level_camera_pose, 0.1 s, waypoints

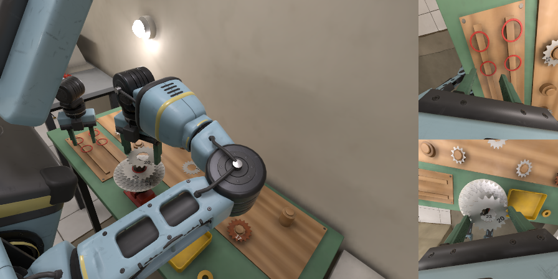R -140 460 489, 1 100 0, 94 -1 -35, 84. L -409 602 691, 1 100 -1, 93 -1 36, 52. Base. Camera 652, 6 62 78, 100 -10 0
R465615372501600500594499465084 L398650423501600499593499536052 B500500500

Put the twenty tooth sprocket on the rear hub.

R462615373501600500594499466071
